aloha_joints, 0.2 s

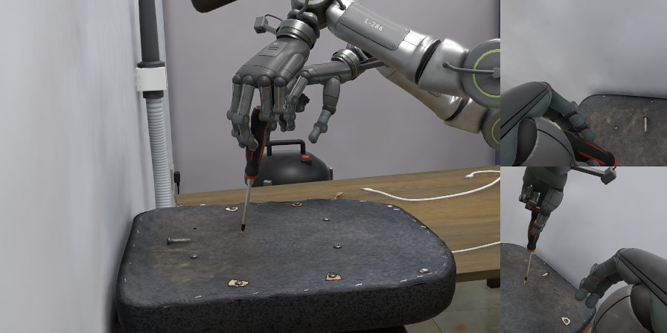R joints 48 12 81 48 -67 -18, 829 -82 374, 27 41 -87, 70 54 47, 44, tips 18 24 148, 28 86 149, 8 86 149, -12 48 79, -26 47 71. L joints 74 2 47 -29 -103 68, 877 173 411, 8 6 -100, -49 -87 -9, 23, tips 17 -35 148, 28 -74 148, 7 -77 149, -12 -51 66, -26 -50 60. Torso joints 480. Camera 677 1450 672, 16 -96 -23, -99 -15 -4
[1.294, 0.028, 0.821, -0.503, -1.790, 1.192, 0.20, 0.017, -0.035, 0.148, 0.028, -0.074, 0.148, 0.007, -0.077, 0.149, -0.012, -0.051, 0.066, -0.026, -0.050, 0.060, 0.834, 0.209, 1.410, 0.837, -1.176, -0.315, 0.39, 0.018, 0.024, 0.148, 0.028, 0.086, 0.149, 0.008, 0.086, 0.149, -0.012, 0.048, 0.079, -0.026, 0.047, 0.071, 0.480]

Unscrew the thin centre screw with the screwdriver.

[1.213, 0.058, 0.990, -0.409, -1.716, 0.937, 0.25, 0.016, -0.030, 0.148, 0.028, -0.079, 0.148, 0.007, -0.082, 0.149, -0.013, -0.051, 0.066, -0.026, -0.050, 0.061, 0.834, 0.209, 1.410, 0.836, -1.176, -0.315, 0.39, 0.018, 0.024, 0.148, 0.028, 0.086, 0.149, 0.008, 0.087, 0.148, -0.012, 0.048, 0.078, -0.025, 0.047, 0.071, 0.480]
